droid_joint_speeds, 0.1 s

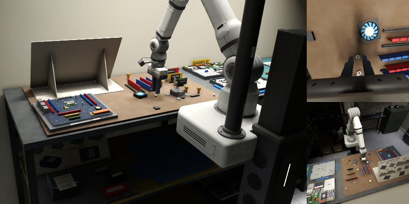R joints -11 34 121 0 25 -80, 499 90 896, 1 0 -100, 100 2 1, 23. Torso joints 554. Base. Camera -696 832 1430, 78 -48 -39, -50 -86 6

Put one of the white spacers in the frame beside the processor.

[0.00, 0.12, 0.02, 0.00, -0.15, 0.00, 0.79, 0.000, 0.000, 0.000, 0.00]
